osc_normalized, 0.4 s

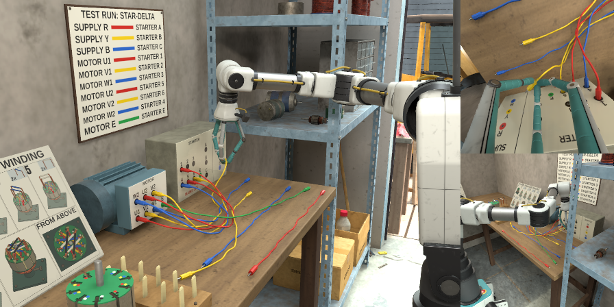R 677 -392 113, 11 -6 -99, 77 64 4, 5, tips 0 -14 198, 5 3 197, -5 3 197. Base. Camera 74 900 533, 40 -88 -27, -91 -41 -1

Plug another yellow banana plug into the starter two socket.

[-0.013, 0.245, 0.067, -0.071, -0.068, 0.618, 0.89, 0.000, 0.000, 0.000, 0.006, -0.003, 0.005, 0.000, 0.000, 0.000, 0.000, 0.000, 0.000]
